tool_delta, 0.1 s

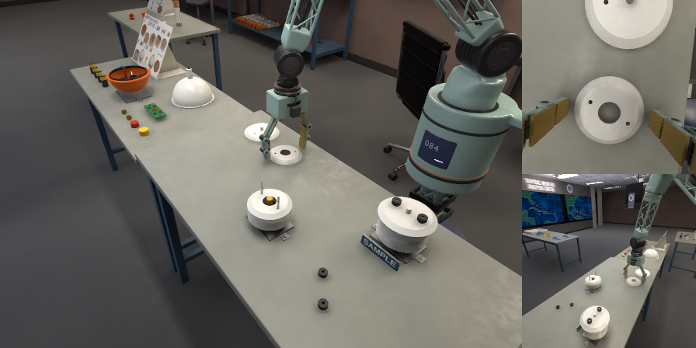R 84 708 1049, 1 100 0, 87 -1 50, 146. Camera 729, -1 61 79, 100 1 0

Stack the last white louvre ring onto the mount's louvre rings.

R500501504501500500500
